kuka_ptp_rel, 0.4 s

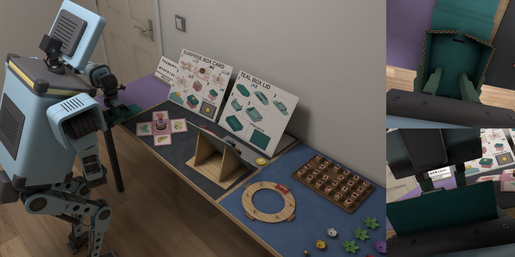R joints 31 -2 -71 102 -85 -72 -104, 390 82 818, 100 1 0, 1 -100 -1, 101. L joints 103 30 -88 122 -106 93 91, 384 82 817, 1 0 -100, 0 -100 0, 39. Torso joints 373. Base. Camera -290 -1365 1917, 51 60 -62, 75 -66 -3

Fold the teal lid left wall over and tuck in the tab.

R: PTP_REL {A1 -0.07, A2 0.08, A3 -0.08, A4 0.14, A5 -0.10, A6 -0.06, A7 0.01}
R: GRIP(95.3)
L: PTP_REL {A1 1.91, A2 -0.14, A3 2.03, A4 0.90, A5 2.96, A6 1.90, A7 0.66}
L: GRIP(39.7)
